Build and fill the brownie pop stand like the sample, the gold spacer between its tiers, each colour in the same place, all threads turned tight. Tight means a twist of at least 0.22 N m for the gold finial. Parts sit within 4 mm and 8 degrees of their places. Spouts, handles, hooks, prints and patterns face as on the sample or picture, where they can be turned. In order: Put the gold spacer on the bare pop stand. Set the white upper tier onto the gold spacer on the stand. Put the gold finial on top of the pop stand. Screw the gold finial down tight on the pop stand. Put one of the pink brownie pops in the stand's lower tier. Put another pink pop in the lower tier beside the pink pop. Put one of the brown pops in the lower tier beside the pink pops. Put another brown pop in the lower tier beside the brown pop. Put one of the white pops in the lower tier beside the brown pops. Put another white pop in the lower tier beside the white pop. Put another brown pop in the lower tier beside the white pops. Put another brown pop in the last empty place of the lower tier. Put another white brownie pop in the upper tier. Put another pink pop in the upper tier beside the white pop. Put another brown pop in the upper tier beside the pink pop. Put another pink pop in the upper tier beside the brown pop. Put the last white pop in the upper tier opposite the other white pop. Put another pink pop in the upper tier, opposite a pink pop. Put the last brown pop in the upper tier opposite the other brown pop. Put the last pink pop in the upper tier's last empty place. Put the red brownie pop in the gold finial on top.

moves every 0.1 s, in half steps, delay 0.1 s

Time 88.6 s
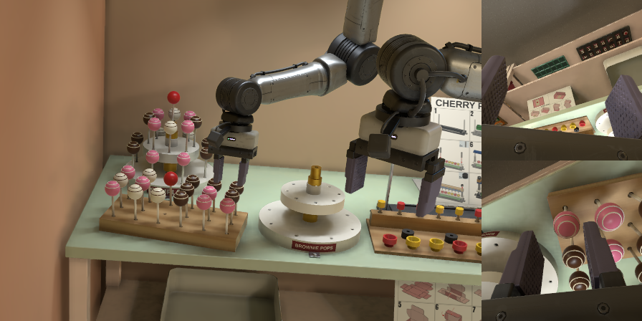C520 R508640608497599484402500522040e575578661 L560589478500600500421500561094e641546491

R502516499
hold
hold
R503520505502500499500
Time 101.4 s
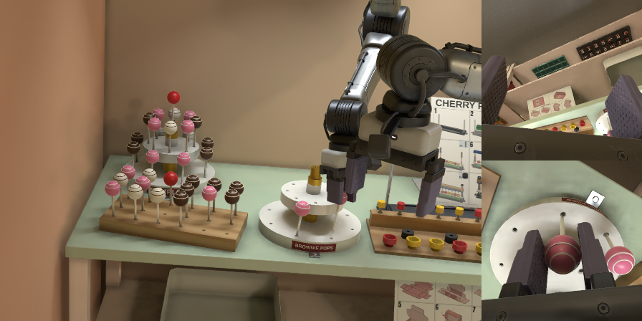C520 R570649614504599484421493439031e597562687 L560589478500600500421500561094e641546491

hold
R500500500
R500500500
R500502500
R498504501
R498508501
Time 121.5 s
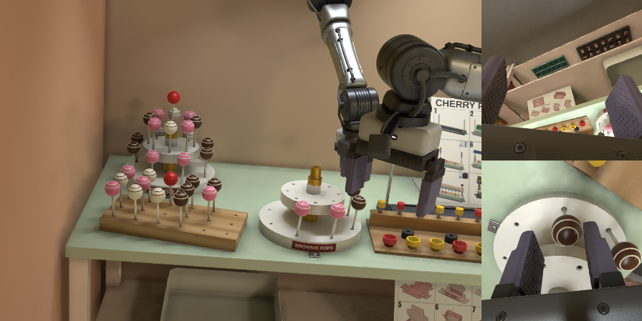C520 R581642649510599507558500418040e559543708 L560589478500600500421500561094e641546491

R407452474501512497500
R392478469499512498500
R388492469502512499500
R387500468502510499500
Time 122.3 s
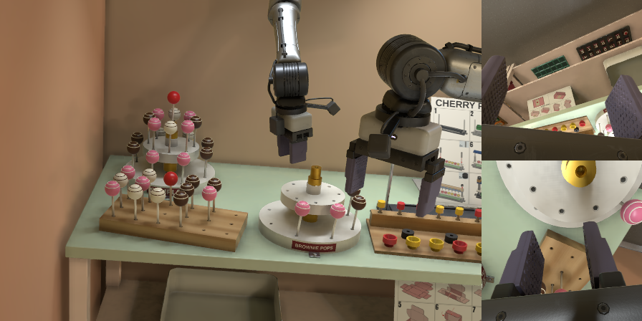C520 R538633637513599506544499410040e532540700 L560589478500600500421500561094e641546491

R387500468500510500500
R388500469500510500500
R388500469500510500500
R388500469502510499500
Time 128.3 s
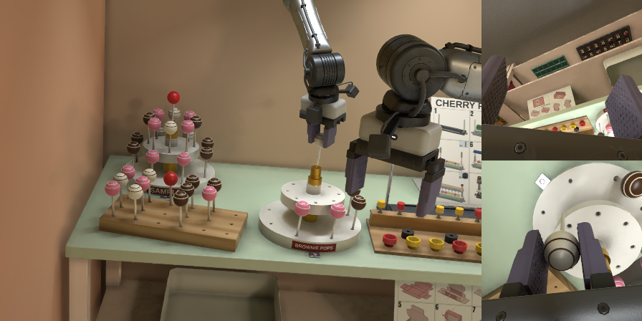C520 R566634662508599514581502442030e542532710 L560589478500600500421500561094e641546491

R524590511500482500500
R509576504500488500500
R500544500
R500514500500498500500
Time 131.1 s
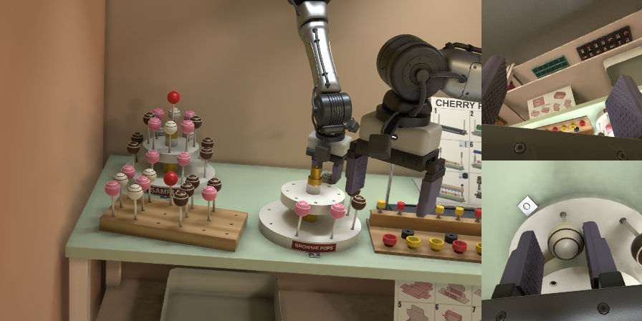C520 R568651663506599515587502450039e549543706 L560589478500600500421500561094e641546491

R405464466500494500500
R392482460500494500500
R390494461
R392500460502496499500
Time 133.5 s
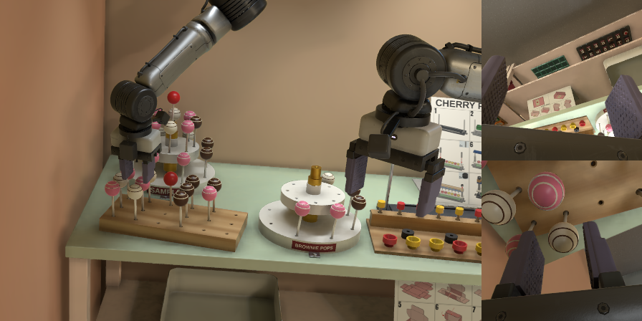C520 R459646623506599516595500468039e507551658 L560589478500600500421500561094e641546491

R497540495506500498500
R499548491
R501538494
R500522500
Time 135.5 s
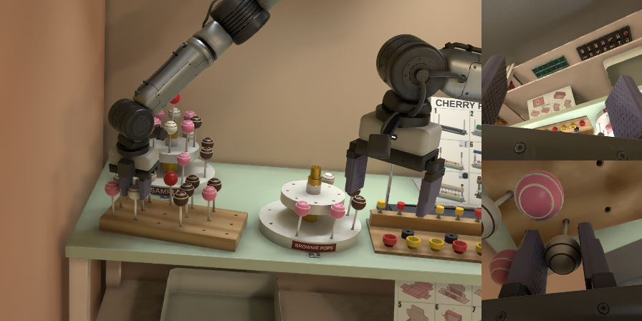C520 R459655622507598519595500468031e508556646 L560589478500600500421500561094e641546491

R500474500
R500446500501498502500
R500420504501494502500
R510408505500492500500
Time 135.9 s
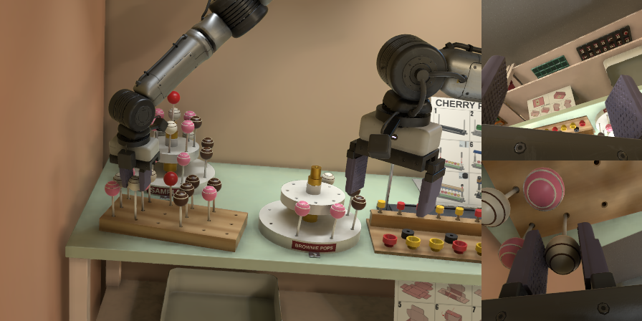C520 R459645622505598519595501470031e506551656 L560589478500600500421500561094e641546491

R530406514500490500500
R551416524500488500500
R575440535498488501500
R589464543498488501500
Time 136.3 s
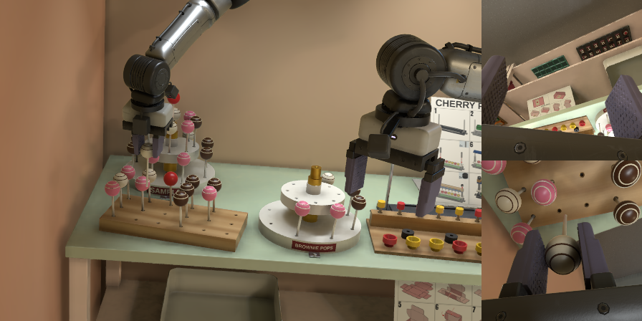C520 R468628627502598519598502478031e504537675 L560589478500600500421500561094e641546491

R598484546500490500500
R600494545500490500500
R600500545499490498500
R598500546500490500500
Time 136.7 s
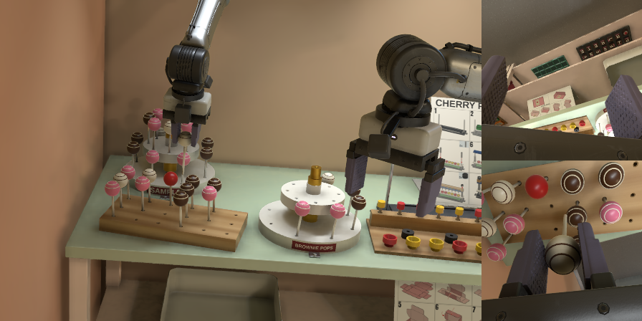C520 R488626636500598519599503486031e505526686 L560589478500600500421500561094e641546491

R598500546500490500500
R600498545500490500500
R598498546500492500500
R598498546498492501500
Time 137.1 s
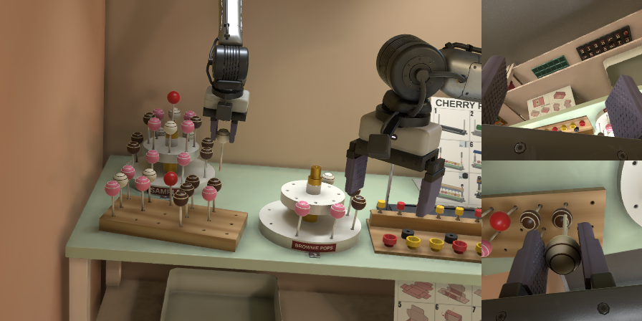C520 R509626646498598519600504492031e507520692 L560589478500600500421500561094e641546491

R598500546498490501500
R598500546500490500500
R597502545500490500500
R597506545500490500500
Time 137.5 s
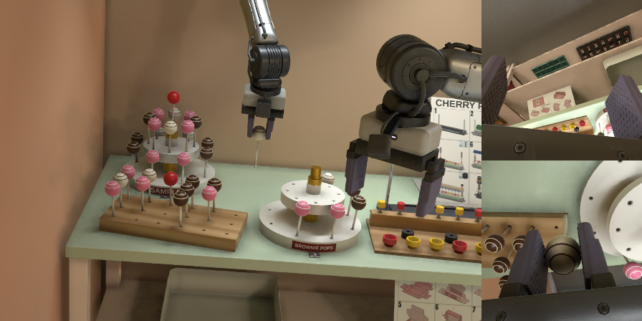C520 R529626655496598518600504499031e511518697 L560589478500600500421500561094e641546491

R593524542499490503500
R583546537499488503500
R560572528501488502500
R541588519500488500500
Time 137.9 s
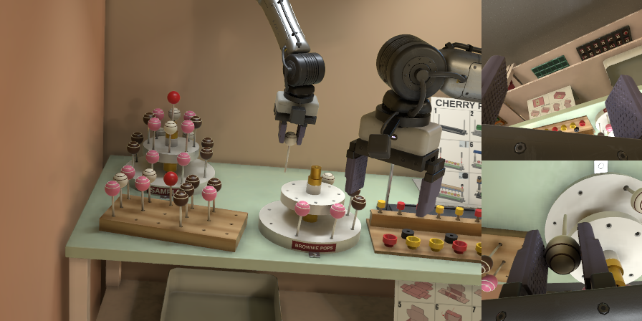C520 R545632663493598517600506507031e519524701 L560589478500600500421500561094e641546491

R519586507498490501500
R507570503e532550487
R500540500500496500500
hold
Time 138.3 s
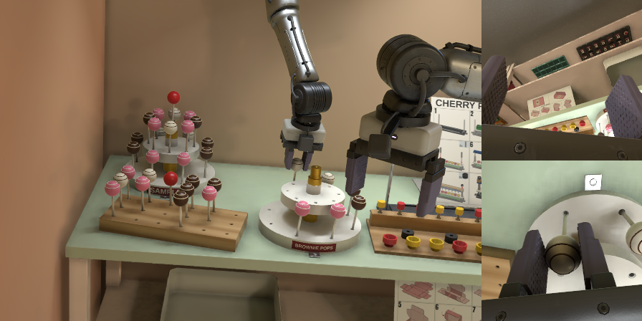C520 R549649664492598516599506512031e530537701 L560589478500600500421500561094e641546491

hold
hold
hold
R499504498
R499508498
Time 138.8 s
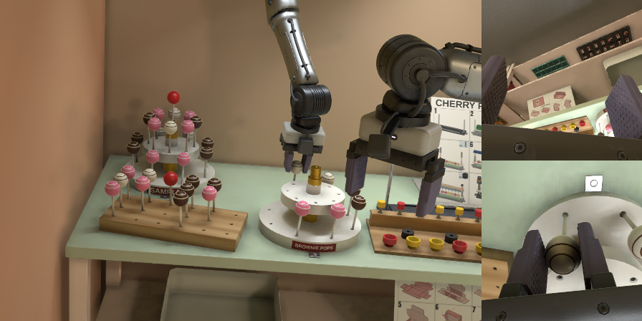C520 R549650664492598516599506513031e530538700 L560589478500600500421500561094e641546491

R501514497
R499516498
R499518498
R498516501
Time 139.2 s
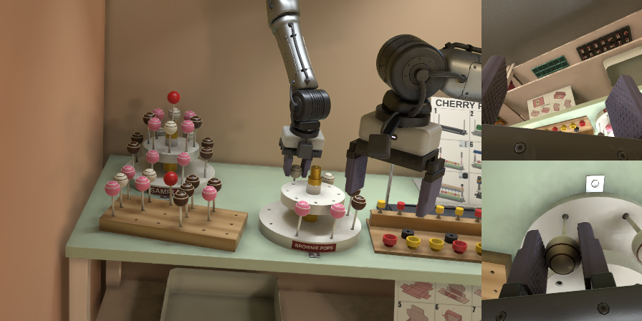C520 R549653664492598516599506513031e532541699 L560589478500600500421500561094e641546491

R498516501
R500514500
hold
R500502500
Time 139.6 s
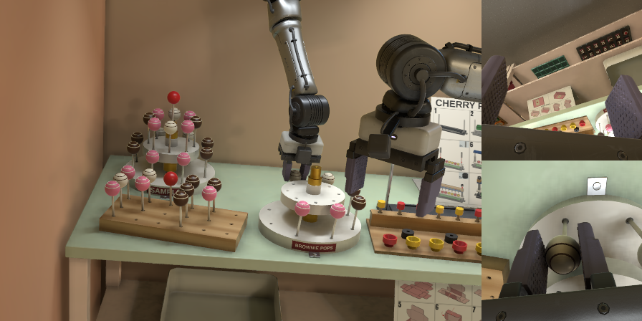C520 R549656664492598516599506513031e533543698 L560589478500600500421500561094e641546491

hold
hold
hold
R500500500500500500509
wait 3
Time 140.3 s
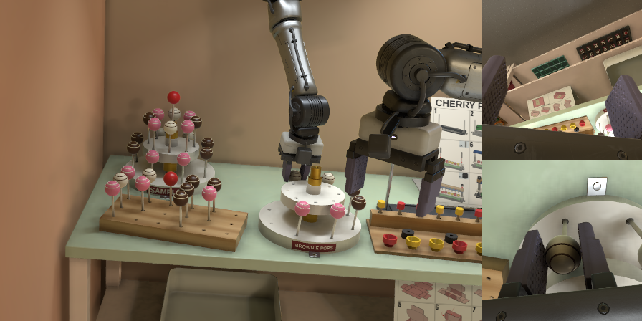C520 R549656664492598516599506513036e533543698 L560589478500600500421500561094e641546491

R500492500
R500466500
R491444494
R466440477500498500500
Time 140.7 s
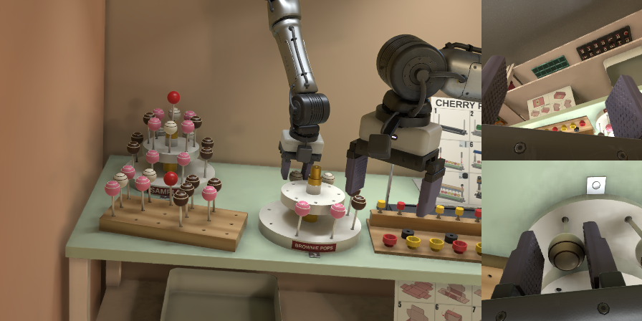C520 R549651664492598516599506513040e530538700 L560589478500600500421500561094e641546491

R440452458501498497500
R422474445501498497500
R415492441501498497500
R414500439501496497500
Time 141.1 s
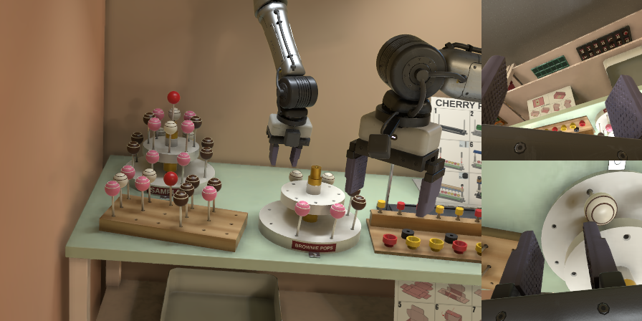C520 R536643655493598516599505515040e520535695 L560589478500600500421500561094e641546491

R412500440
R414500439
R414500439501498497500
R414500439
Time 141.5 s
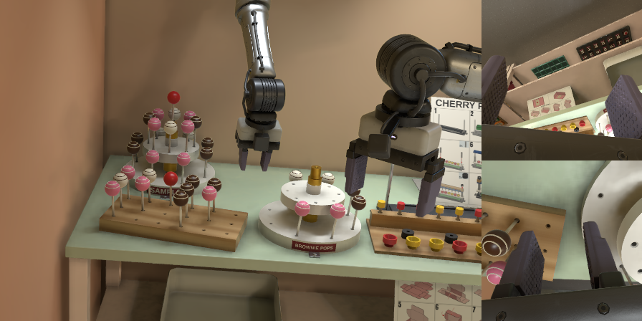C520 R520643644494598517599504516040e515536690 L560589478500600500421500561094e641546491

R412500440501496497500
R415500441
R415500441
R415500441500498500500
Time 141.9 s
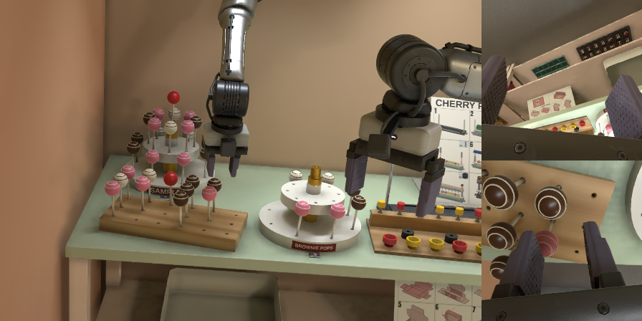C520 R500643629496598517598501518040e510541679 L560589478500600500421500561094e641546491

R419504443499498498500
R434514452501498497500
R455520467
R479514485500498500500
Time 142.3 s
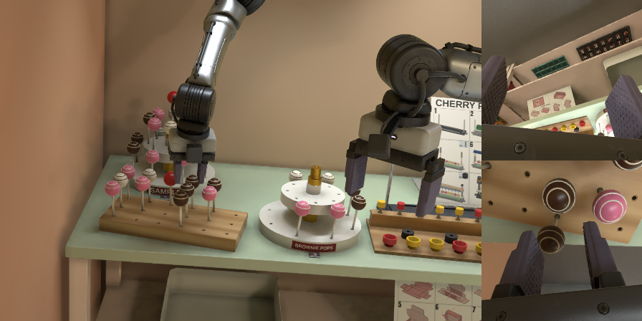C520 R484645619497598517598499519040e508547668 L560589478500600500421500561094e641546491

R493504497
hold
hold
R502520496
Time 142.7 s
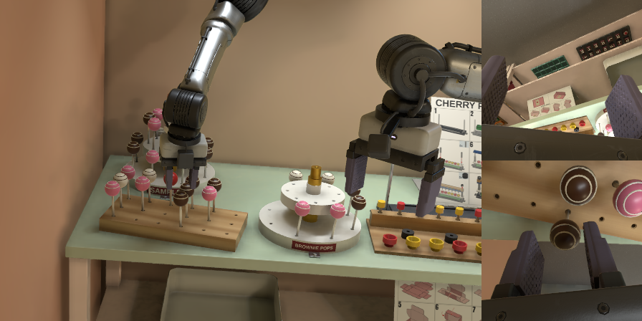C520 R483646617497599517598500520040e508548668 L560589478500600500421500561094e641546491

R505540492501500502500
R508548490
R504538495
R500522500
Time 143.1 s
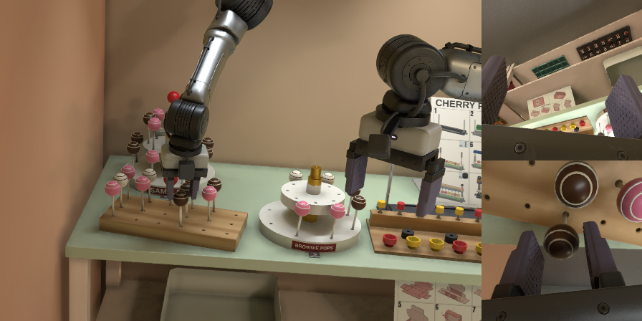C520 R484652616496598517598500520040e511552664 L560589478500600500421500561094e641546491

R500508500500500500500
hold
R500500500500500500494
hold
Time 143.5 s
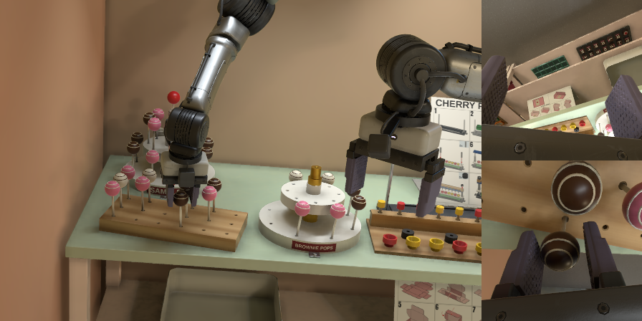C520 R484655616496598517598500520040e512554662 L560589478500600500421500561094e641546491

hold
hold
hold
hold
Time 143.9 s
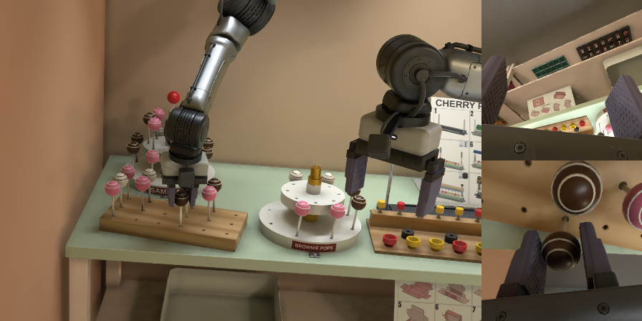C520 R484655616496598517598500520034e512554662 L560589478500600500421500561094e641546491

R500500500500500500496
hold
hold
hold
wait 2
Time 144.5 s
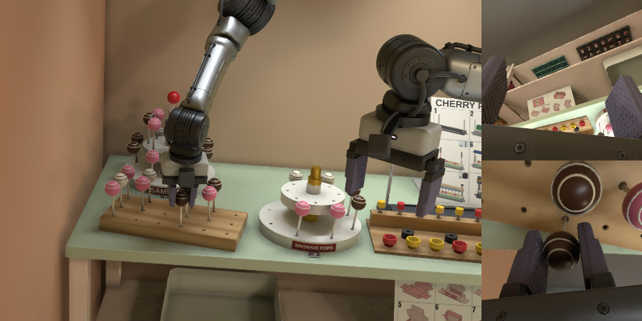C520 R484655616496598517598500520030e512554662 L560589478500600500421500561094e641546491

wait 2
R499472498500498500500
R497442499500494500500
R496414500500486500500
R499402503500478500500
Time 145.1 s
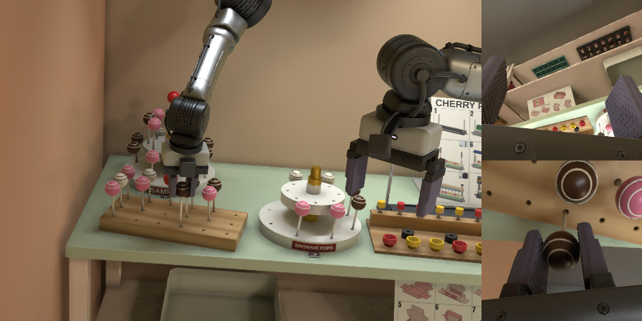C520 R483647616496598517597500523030e510551665 L560589478500600500421500561094e641546491

R513398509501470502500
R530406521501466502500
R557438537501466502500
R581472553500468500500
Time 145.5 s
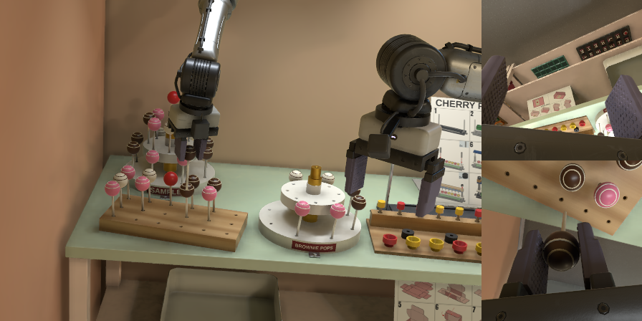C520 R487627619490598516590502543030e503536675 L560589478500600500421500561094e641546491

R595494560500470500500
R596498562500472500500
R595500560500472500500
R596500562500470500500
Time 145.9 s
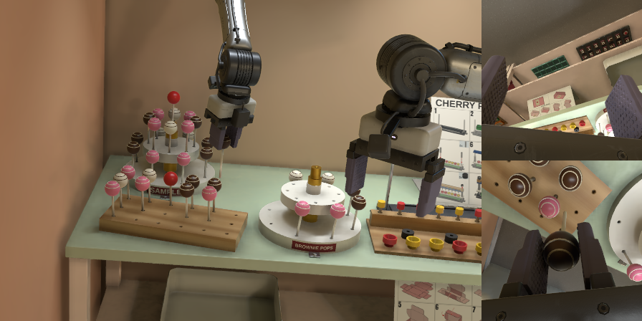C520 R509625633486598513577502564030e504525686 L560589478500600500421500561094e641546491

R595500560501470502500
R593504560501472502500
R587520554500470500500
R578542548500466500500
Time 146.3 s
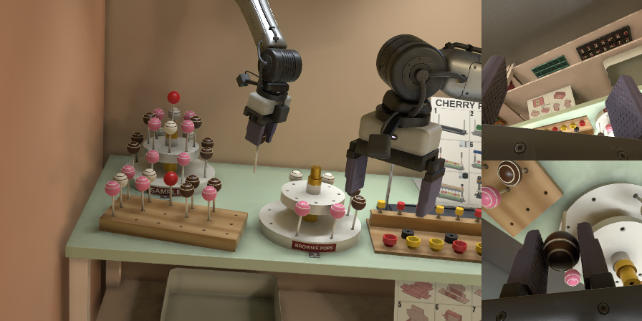C520 R528627645483598510561503579030e508524691 L560589478500600500421500561094e641546491

R551572532499466503500
R523596514499470503500
R504594502500476500500
R499574498500482500500
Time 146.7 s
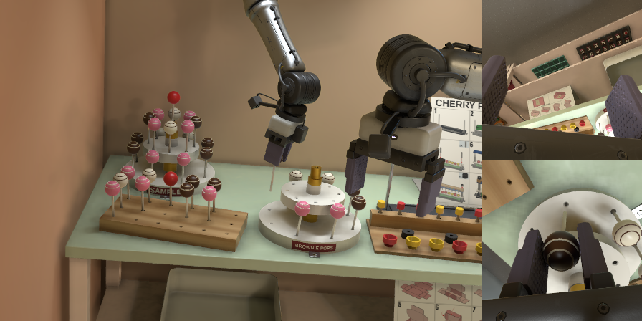C520 R535642649480598506544504590030e515533692 L560589478500600500421500561094e641546491

R498542501500490500500
R500514500
hold
hold
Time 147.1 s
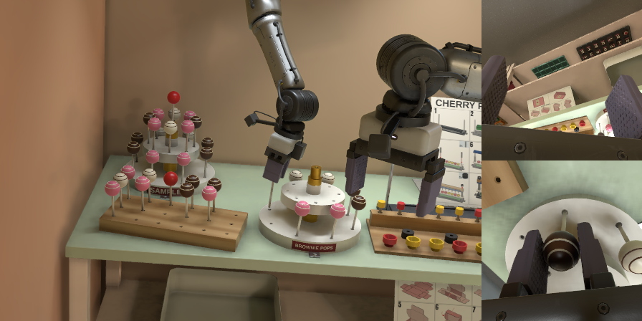C520 R535650649480598505538504592030e518540690 L560589478500600500421500561094e641546491

R502504499
R502508499
R501512497
R499516498
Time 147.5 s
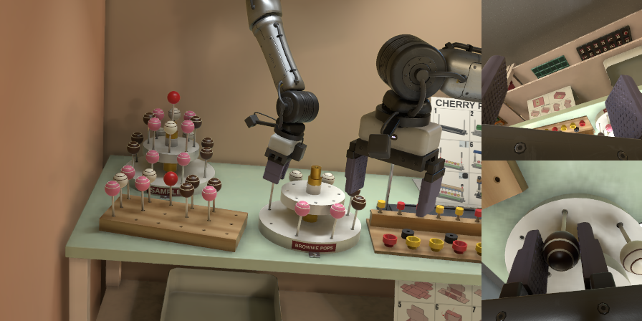C520 R535651649480598505538504592030e519541689 L560589478500600500421500561094e641546491

R498518501
R500518500
R498516501
R500512500
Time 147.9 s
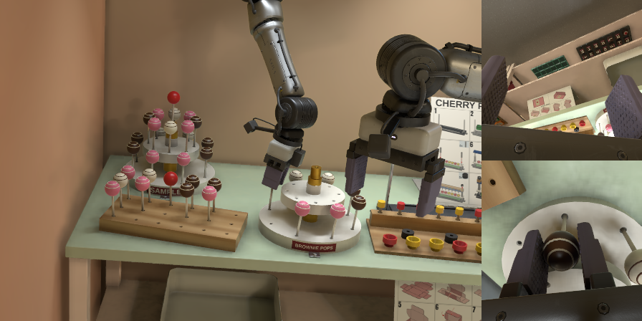C520 R535654649480598505539504592030e520543689 L560589478500600500421500561094e641546491

R500508500
hold
hold
hold
R498500501500500500509
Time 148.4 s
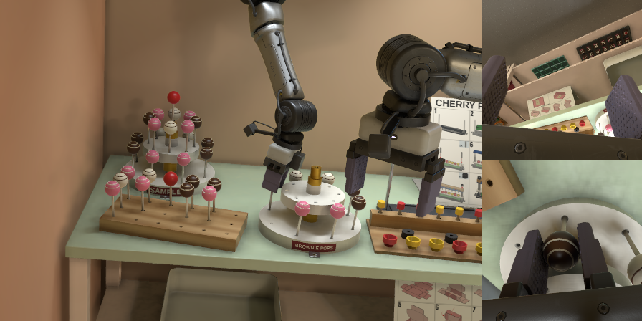C520 R535656649480598505539504592030e521544688 L560589478500600500421500561094e641546491

hold
hold
hold
hold
hold
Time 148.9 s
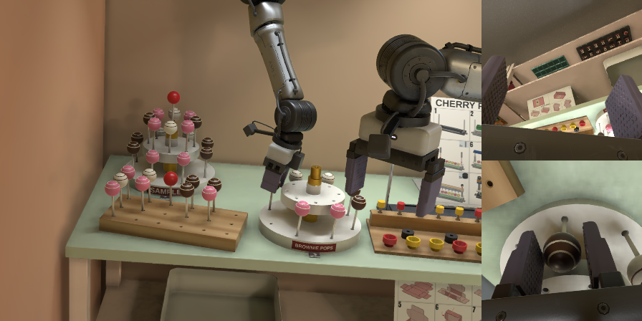C520 R535656649480598505539504592039e521544688 L560589478500600500421500561094e641546491

R502494499
R500472500500498500500
R494446499
R471436492502494499500
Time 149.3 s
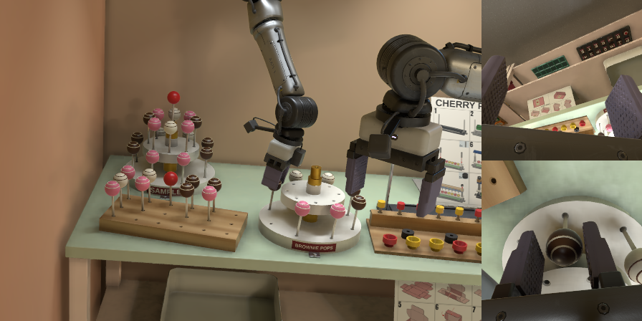C520 R534650649480598504538504593039e518540690 L560589478500600500421500561094e641546491

R445442481502490499500
R421464470501490497500
R409486465501490497500
R404498461502490499500
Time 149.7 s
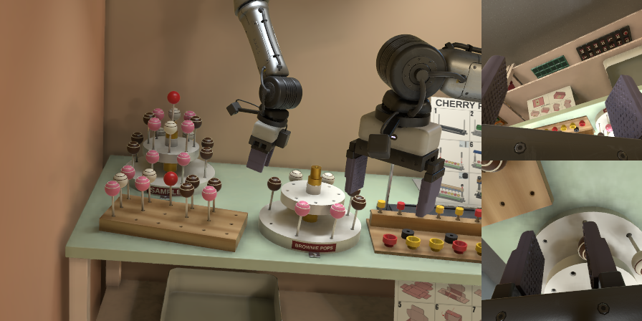C520 R520642643481598504531502595039e509532687 L560589478500600500421500561094e641546491

R404500461502492499500
R403500462501492497500
R402500465501492497500
R404500464502492499500
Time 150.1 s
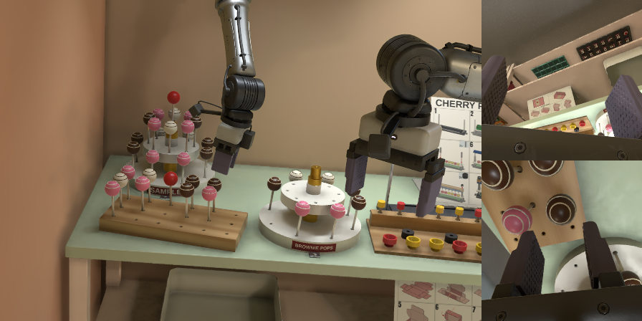C520 R500642636482598504525501597039e504530682 L560589478500600500421500561094e641546491

R408504464502492499500
R427514471501492497500
R447522479499492498500
R475518490
